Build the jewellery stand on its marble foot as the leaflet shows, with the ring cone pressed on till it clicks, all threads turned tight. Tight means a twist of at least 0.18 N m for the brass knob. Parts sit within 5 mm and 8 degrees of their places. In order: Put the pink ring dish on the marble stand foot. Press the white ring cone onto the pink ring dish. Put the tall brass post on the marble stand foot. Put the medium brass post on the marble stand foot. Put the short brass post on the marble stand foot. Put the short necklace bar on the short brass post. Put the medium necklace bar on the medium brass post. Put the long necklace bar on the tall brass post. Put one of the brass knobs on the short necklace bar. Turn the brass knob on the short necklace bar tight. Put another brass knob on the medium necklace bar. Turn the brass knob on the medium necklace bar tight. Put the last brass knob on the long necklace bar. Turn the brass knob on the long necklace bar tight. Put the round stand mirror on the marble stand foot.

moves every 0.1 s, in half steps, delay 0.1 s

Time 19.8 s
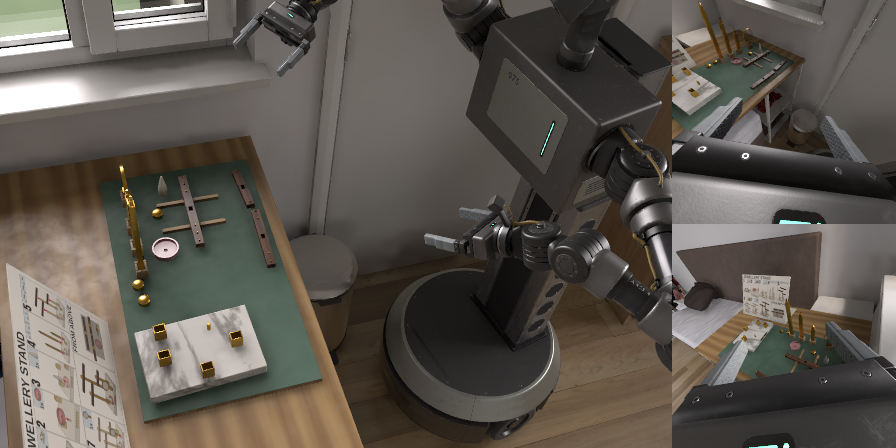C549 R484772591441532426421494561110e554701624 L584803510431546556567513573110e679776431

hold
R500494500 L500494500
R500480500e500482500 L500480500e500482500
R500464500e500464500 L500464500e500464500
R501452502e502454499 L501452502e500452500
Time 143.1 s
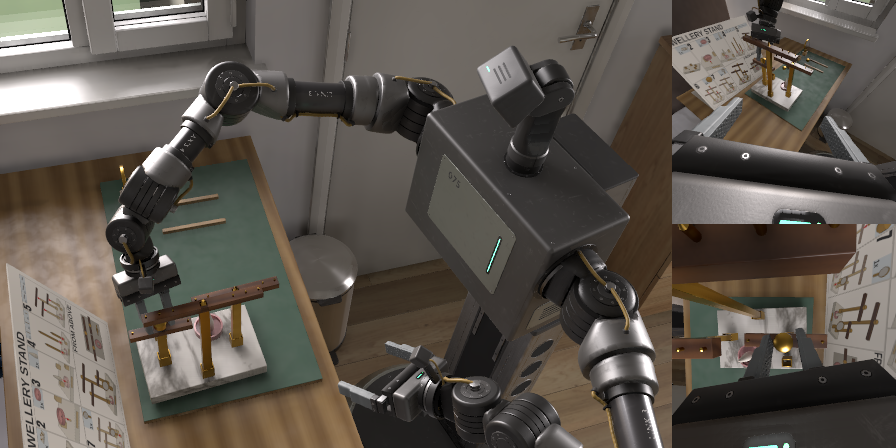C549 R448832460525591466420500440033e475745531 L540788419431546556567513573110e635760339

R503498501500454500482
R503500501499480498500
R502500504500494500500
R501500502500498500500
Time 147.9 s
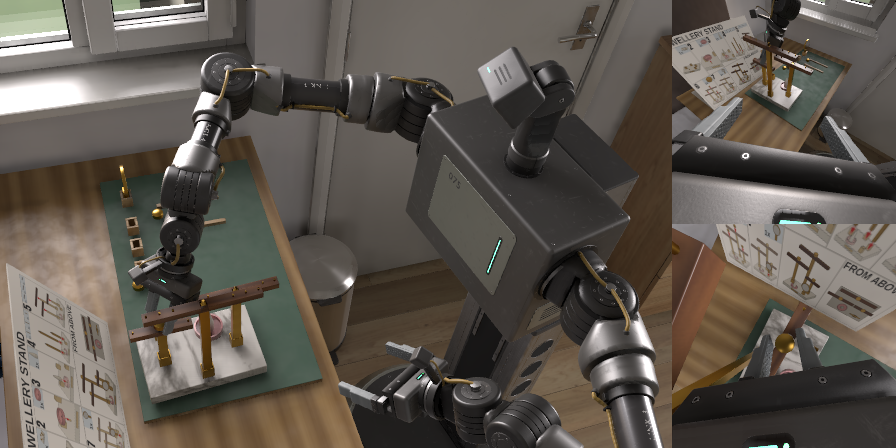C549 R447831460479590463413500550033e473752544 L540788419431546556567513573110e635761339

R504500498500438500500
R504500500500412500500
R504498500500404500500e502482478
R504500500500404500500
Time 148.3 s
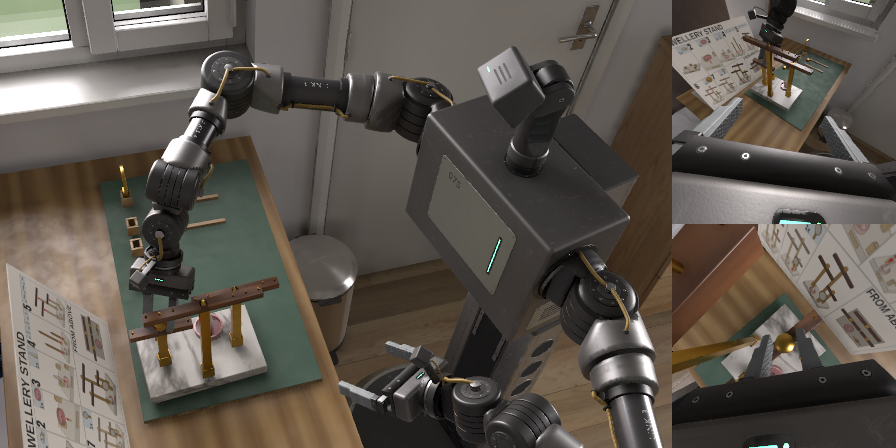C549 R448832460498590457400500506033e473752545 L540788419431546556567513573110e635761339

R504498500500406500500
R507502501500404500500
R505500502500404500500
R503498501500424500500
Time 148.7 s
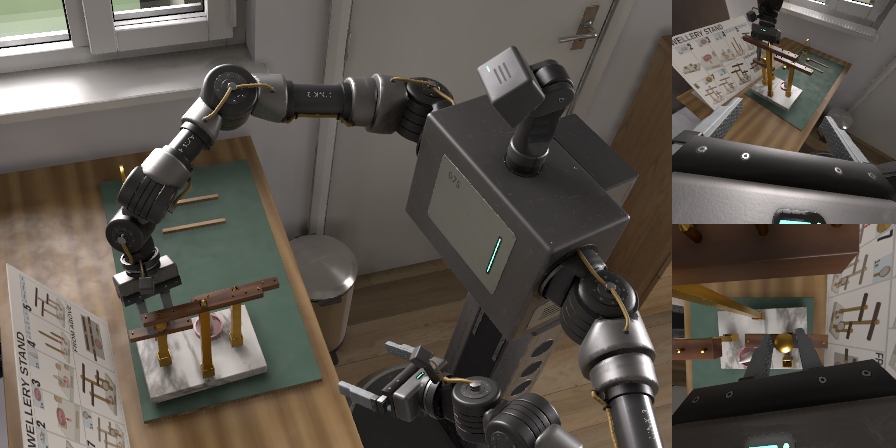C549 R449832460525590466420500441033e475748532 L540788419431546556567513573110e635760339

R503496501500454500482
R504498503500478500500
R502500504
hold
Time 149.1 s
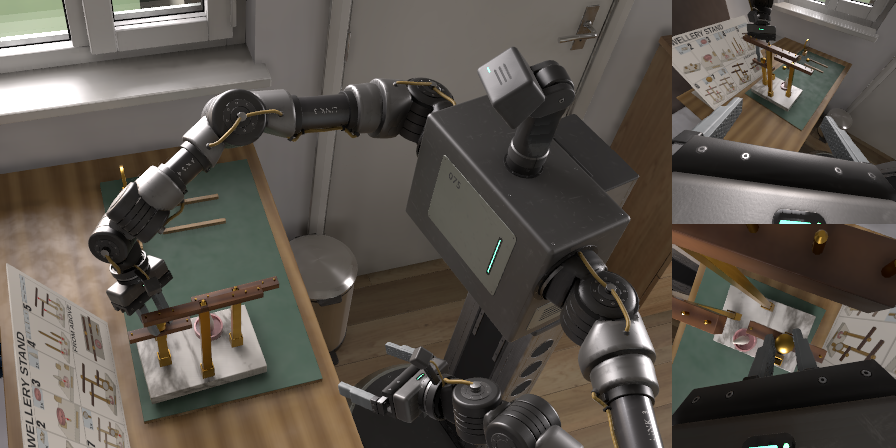C549 R449831460535590475441500419025e479747517 L540788418431546556567513573110e635760339

hold
R500502500500520500500
R499502498502552499500
R497502499500574500500
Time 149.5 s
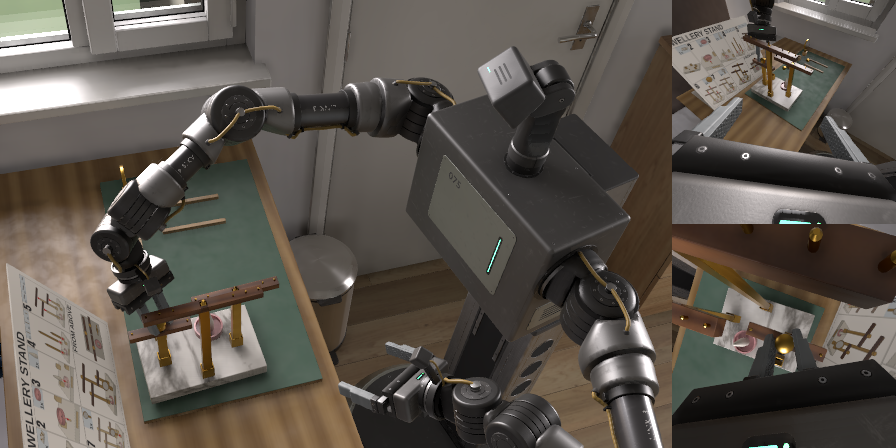C549 R449831460532591472434500425025e478747519 L540788418431546556567513573110e635760339

R496500502499580498500
R496500502499580498500
R497500499499582498500
R497500499500580500500
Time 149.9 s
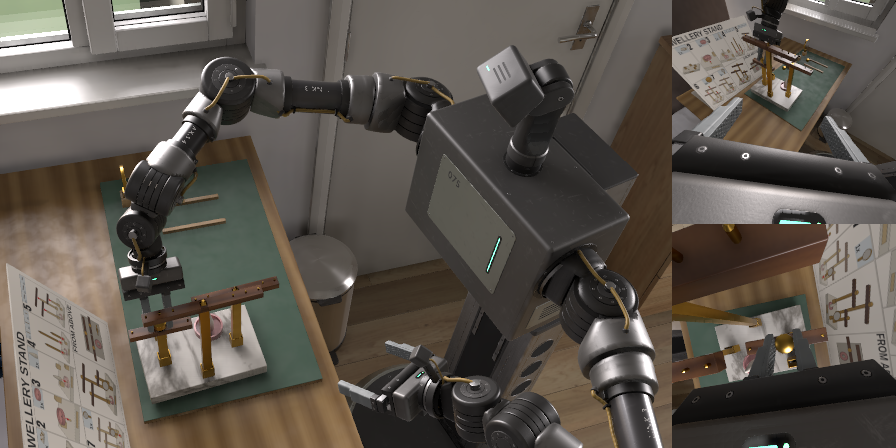C549 R448831460511590459403500474025e474750538 L540788419431546556567513573110e635761339

R497500499500580500500
R497500499499580498500e499506512
R496500502499580498500
R498500501499560498500
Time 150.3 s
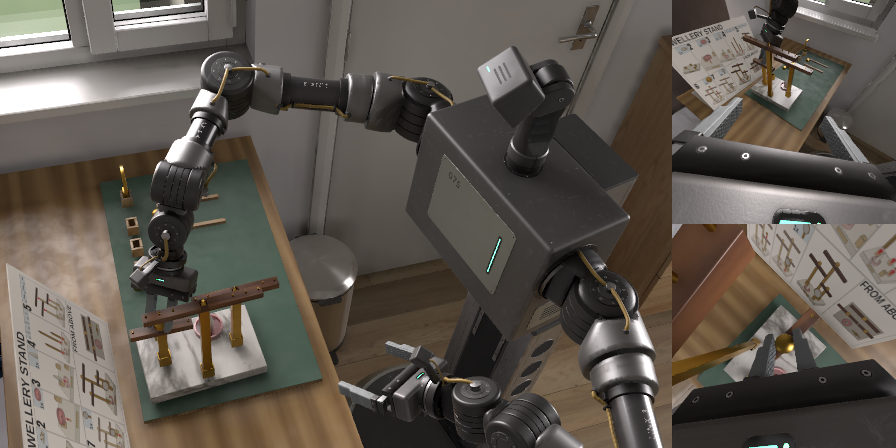C549 R447831460486590460405499532025e473752545 L540788419431546556567513573110e635760339

R500500500499528498500
hold
hold
R502500499499500498510
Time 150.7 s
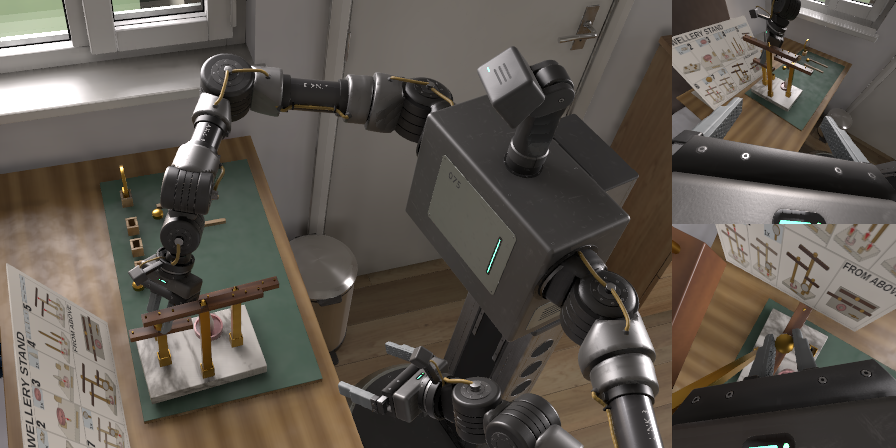C549 R447831460478590463413499550025e473753544 L540788419431546556567513573110e635760339

R502500499499500498508
hold
hold
R500500500500500500500
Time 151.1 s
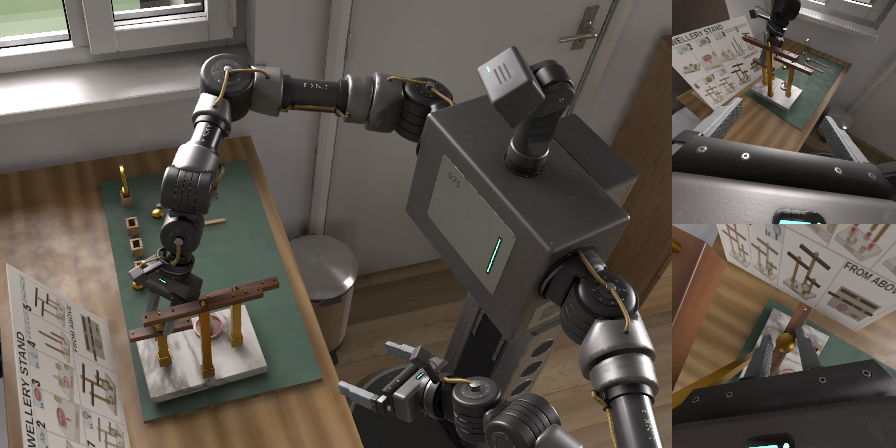C549 R447831460479590463413500550033e473753544 L540788419431546556567513573110e635761339

R500500500500476500500
R504502498500438500500
R504502500500414500500
R504500500500406500500
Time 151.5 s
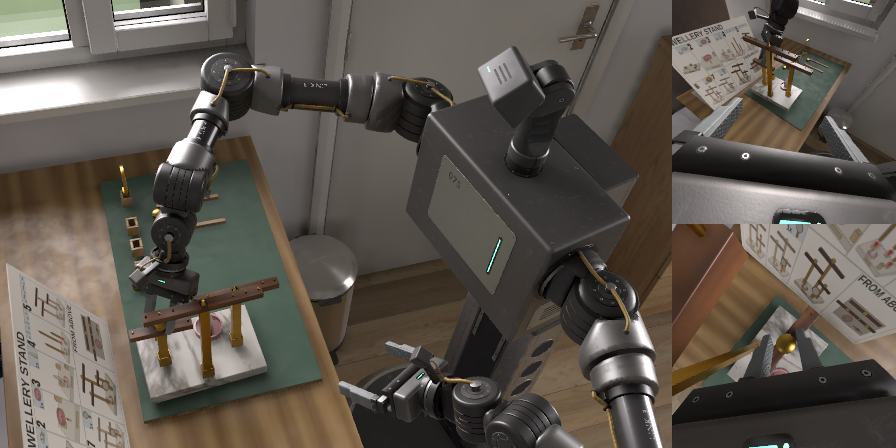C549 R448832460490590459403500523033e473753545 L540788419431546556567513573110e635761339

R504498500500404500500
R505500502500404500500
R505502502500404500500
R505500502500404500500
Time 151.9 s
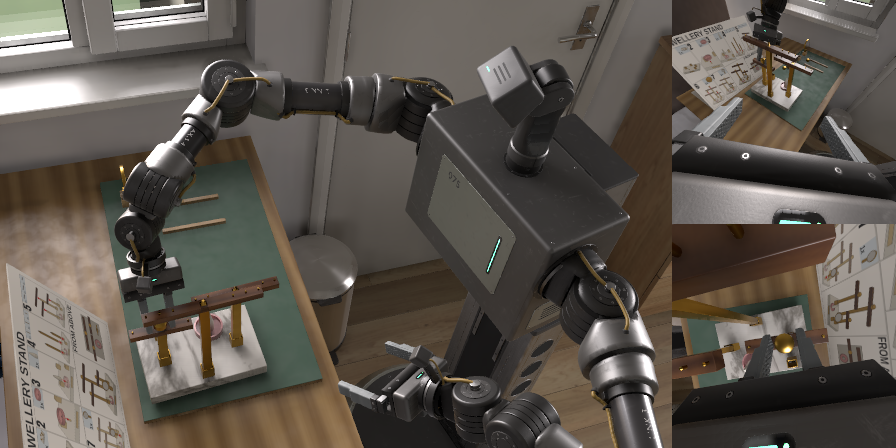C549 R448832460519590462411500455033e474750537 L540788419431546556567513573110e635760339

R505498502500424500500
R503496501500454500482
R501500502500478500500
hold
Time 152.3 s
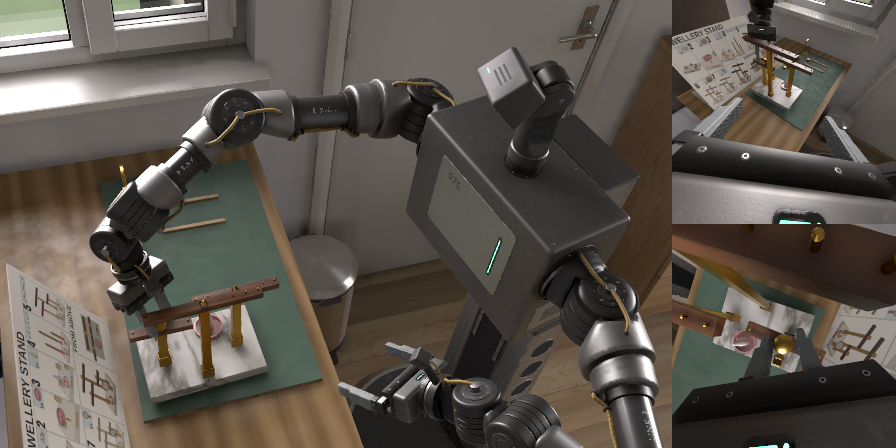C549 R449832460534590474440500420033e478748518 L540788418431546556567513573110e635760339

hold
hold
R502502499502520499500
R501502497502552499500
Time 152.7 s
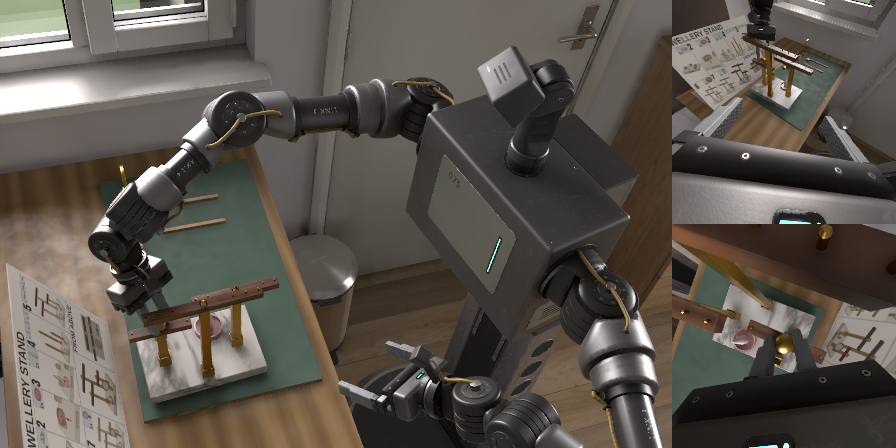C549 R449832460534590474440500420024e479748516 L540788419431546556567513573110e635760339

R497502499500574500500e476504601
R496502502499580498500
R496500502499582498500
R497500499499582498500
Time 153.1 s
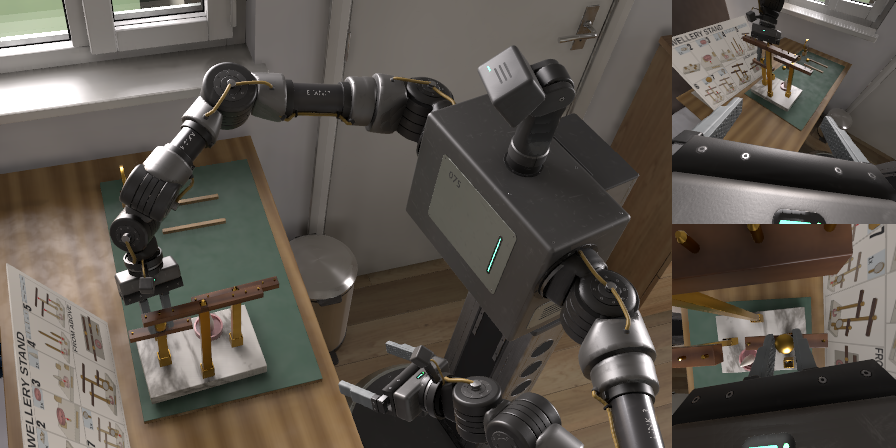C549 R448832460516591461408499460024e474749534 L540788419431546556567513573110e635760339

R497500499501580497500
R497500499501580497500
R498500501499580498500
R498500501499578498510
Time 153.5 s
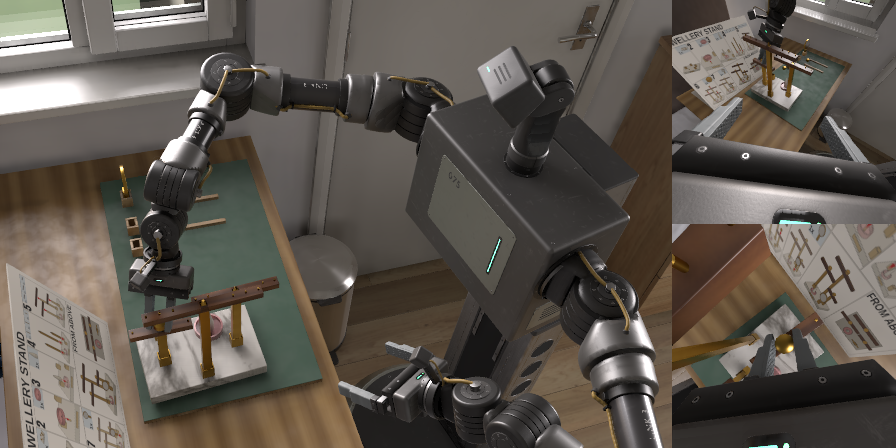C549 R447832460491591459402499518024e473753545 L540788419431546556567513573110e635760339

R498500501498560496508
R500500500499530498500
hold
hold
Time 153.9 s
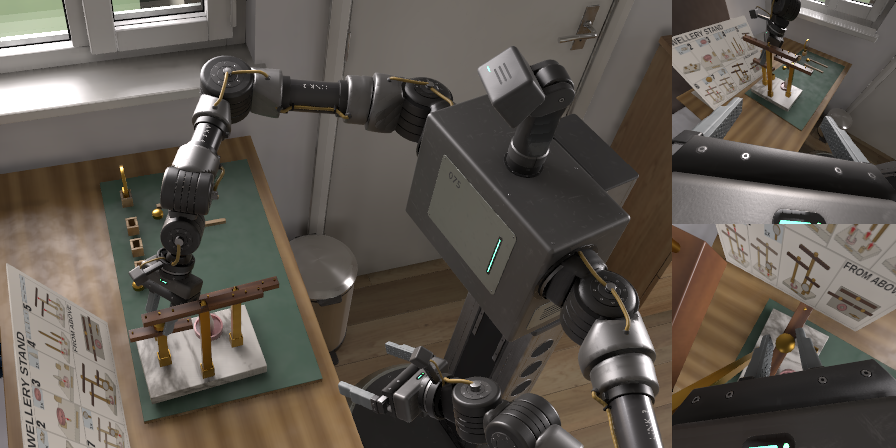C549 R447832460478590463414499550032e473754544 L540788419431546556567513573110e635760339

R502500499499474498500
R504500498499438498500
R504500500500412500500
R504500500500406500500
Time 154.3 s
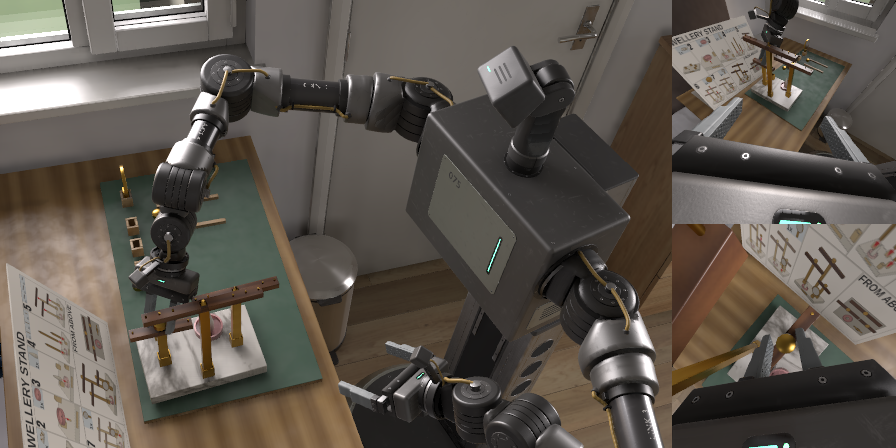C549 R448832460490590459403500523032e473754545 L540788419431546556567513573110e635760339

R504500500500404500500
R506500499500404500500
R507500501500404500500
R506500503500404500500
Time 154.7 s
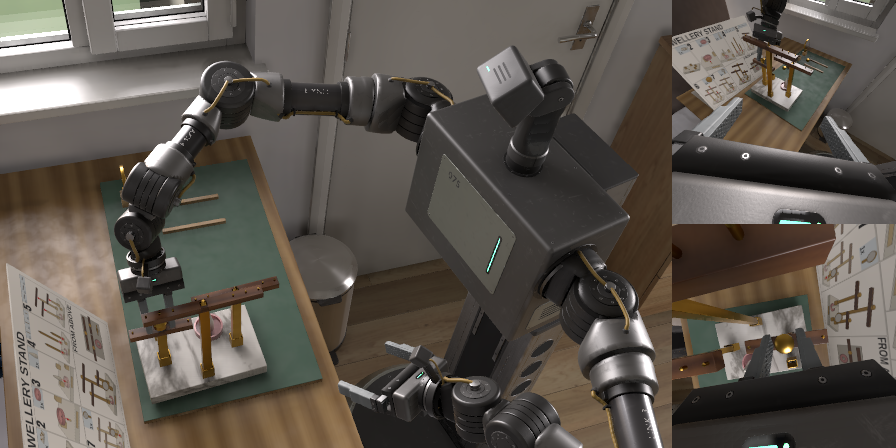C549 R449832460519590462410500456032e474751537 L540788419431546556567513573110e635760339

R504496503500422500500
R502496499500454500482
R501500502500480500500
hold
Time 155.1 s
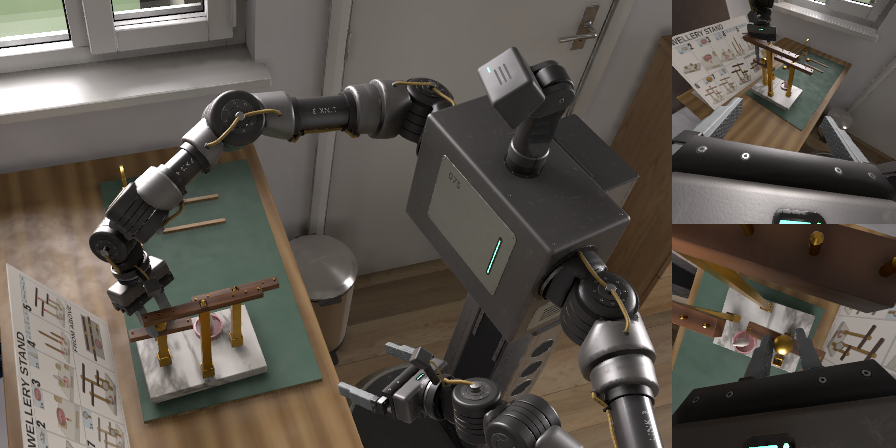C549 R449832460534590474440500420032e478748517 L540788418431546556567513573110e635760339

hold
R500500500
R502502499502520499500
R501502497502552499500
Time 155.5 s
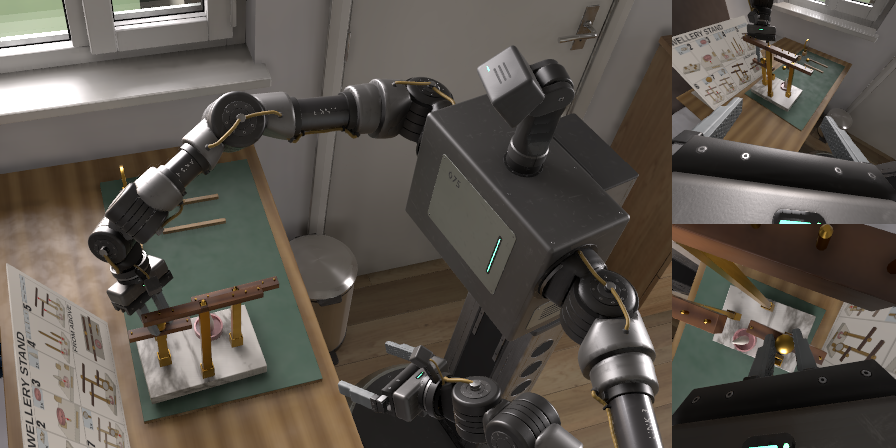C549 R449832460534590474440500420025e479749516 L540788419431546556567513573110e635760339

R497502499500574500500e475506603
R496500502499580498500
R496500502499580498500
R497500499499580498500
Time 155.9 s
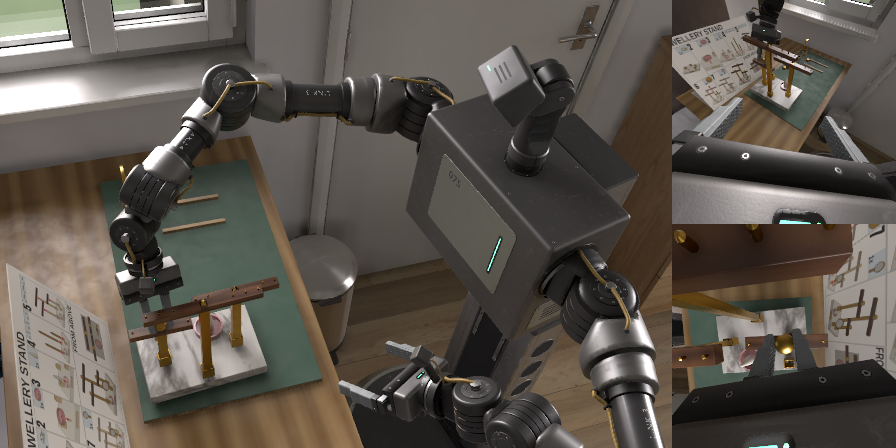C549 R448832460517591461408499460025e474750534 L540788419431546556567513573110e635760339

R497500499499582498500
R497500499499580498500
R497500499499580498500
R498500501499580498510
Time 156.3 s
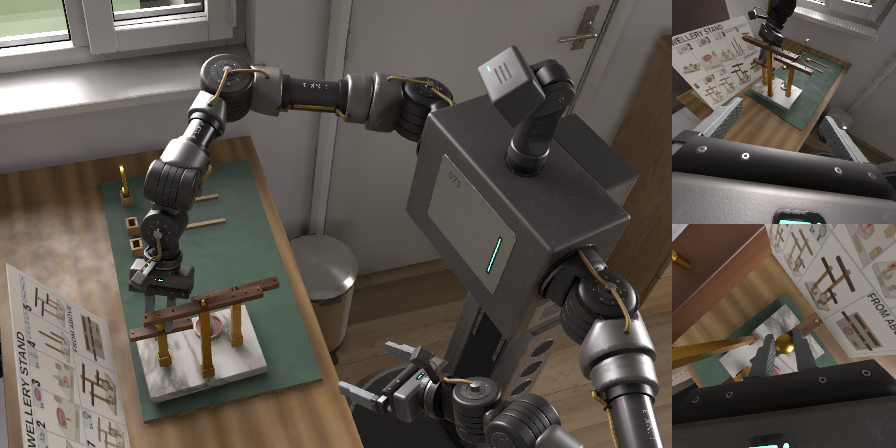C549 R448832460492590458402499518025e473754545 L540788419431546556567513573110e635760339

R498500501499560498508
R500500500499528498500
hold
hold
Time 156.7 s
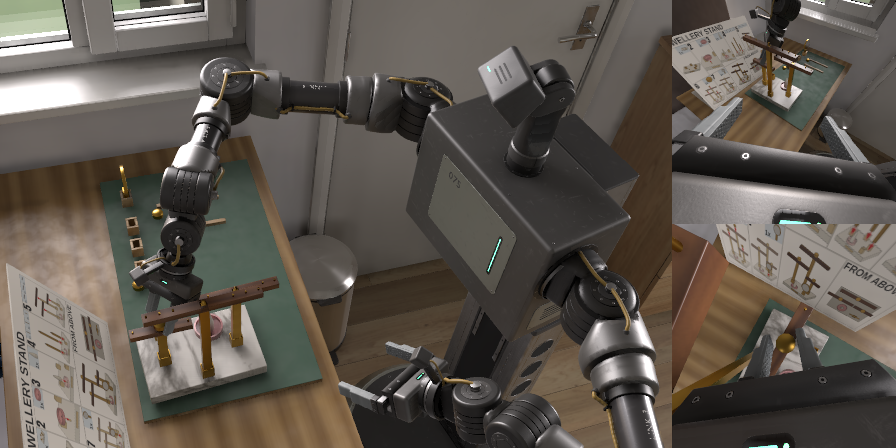C549 R447832460478590463413499550033e473755545 L540788418431546556567513573110e635760339

R502500499499476498500
R504500498502438499500
R504500500500412500500
R504498500500406500500
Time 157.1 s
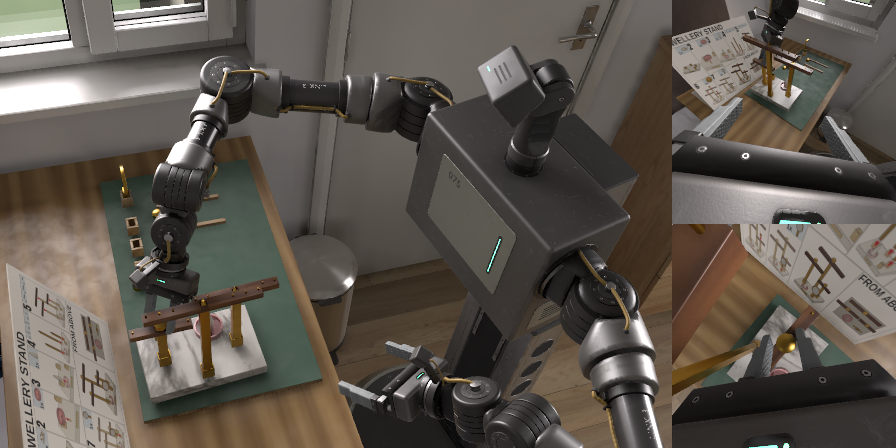C549 R448832460490591459403500523033e473755545 L540788419431546556567513573110e635760339

R504500500500404500500
R506500499500404500500
R505502502499404498500
R505500502499406498500
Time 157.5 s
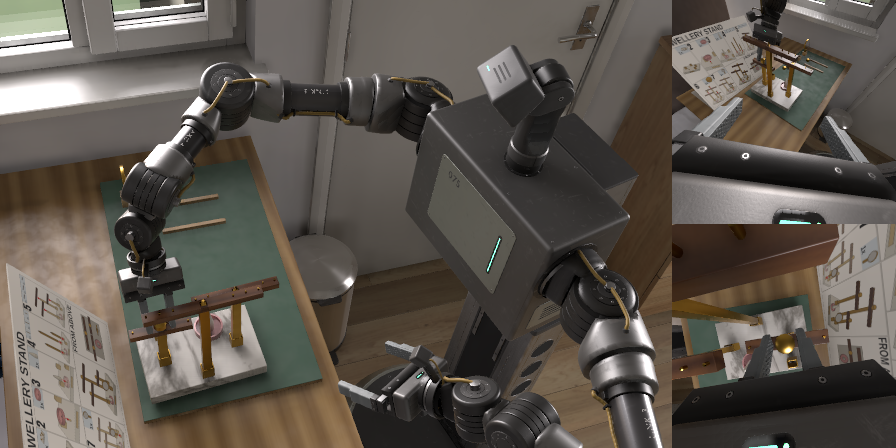C549 R449832460519591462411500455033e474752537 L540788419431546556567513573110e635760339

R504498500500424500500
R503496501501452502482
R502498504500478500500
hold
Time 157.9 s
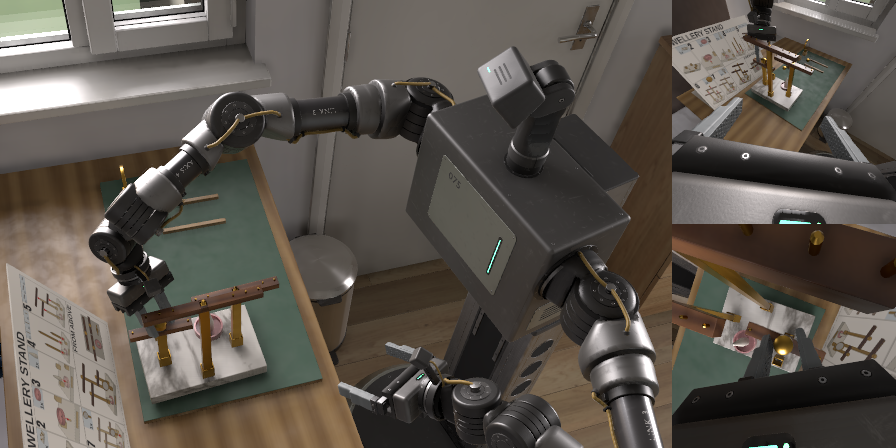C549 R449832460534591475440500420033e478749517 L540788418431546556567513573110e635760339

hold
hold
R502502499502522499500
R501504497503552501500
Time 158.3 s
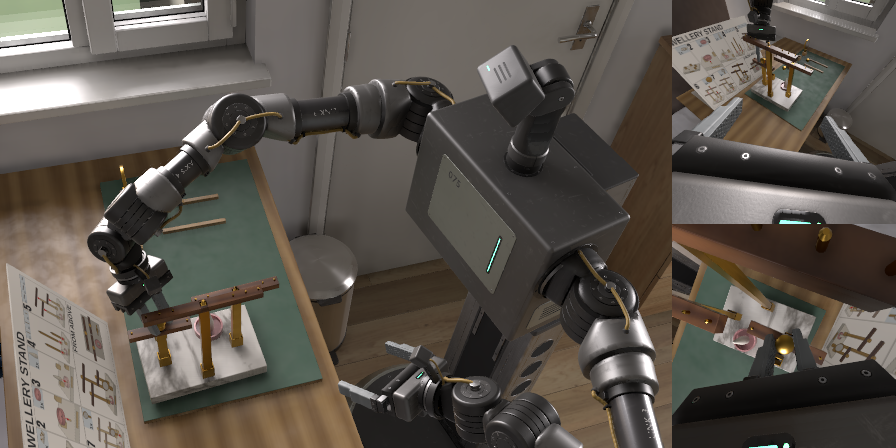C549 R449831460535590474440500420025e479749515 L540788419431546556567513573110e635760339

R497504499500574500500e473510609
R496502502497580499500
R496502500499580498500
R495502498501580497500
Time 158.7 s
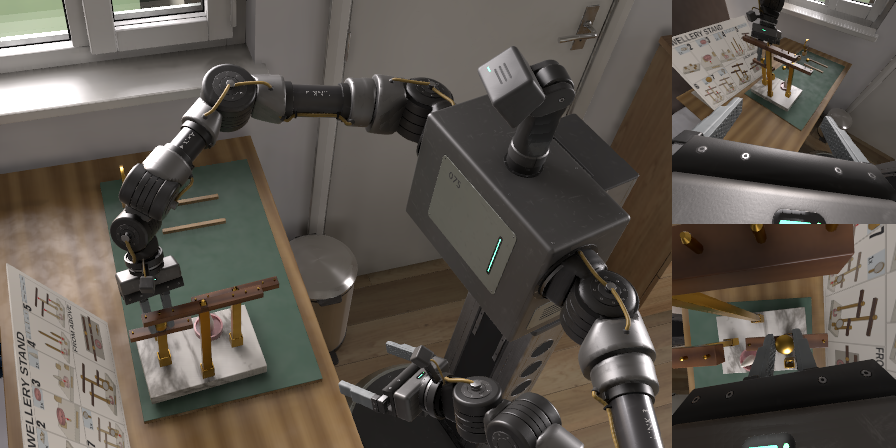C549 R449831460516590460408499460025e474751534 L540788419431546556567513573110e635761339

R496502497501580497500
R497502499500580500500
R498500501500580500500
R496500502499580498500
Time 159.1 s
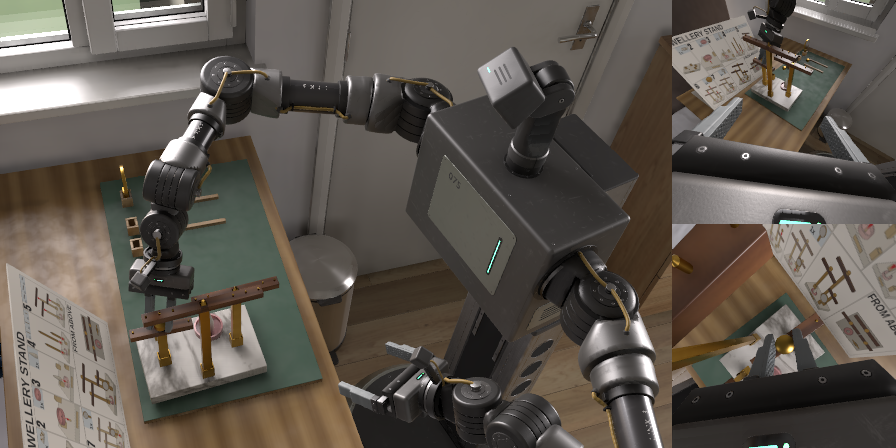C549 R448831460491590458402499518025e473755545 L540788419431546556567513573110e635761339

R498500501499560498500
R502500499499528498500
hold
hold
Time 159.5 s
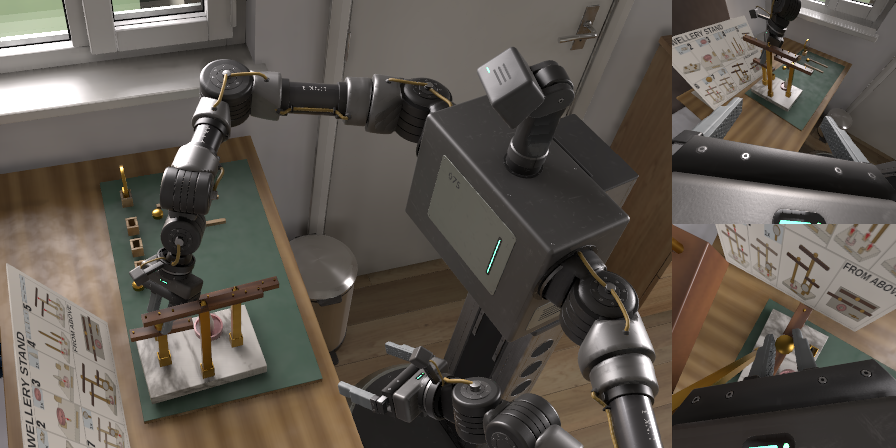C549 R447831460478590463414499550025e473756545 L540788419431546556567513573110e635761339

R502500499499500498510
R502500499499500498508
hold
R500500500
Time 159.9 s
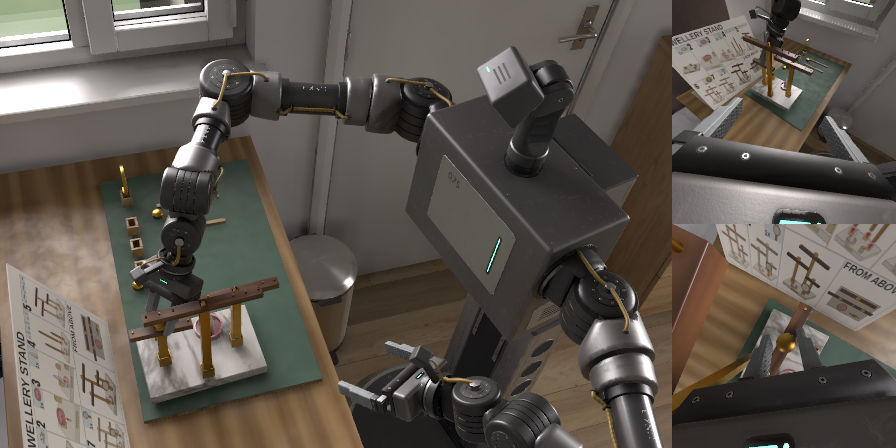C549 R447832460478590463413500550035e473756544 L540788419431546556567513573110e635761339

hold
R501502502500476500500
R503502501502438499500
R503502501502412499500
